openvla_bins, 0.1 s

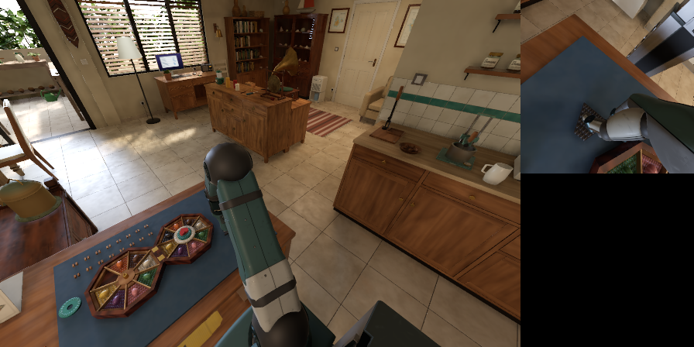R -174 241 896, -33 39 86, 49 85 -20, 0, tips 58 46 114, 20 45 119, 5 40 64. Base. Camera 1650, 0 -79 -61

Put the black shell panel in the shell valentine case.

128 132 132 128 128 128 0 128 128 128 128 128 128 128 128 128 128 128 128
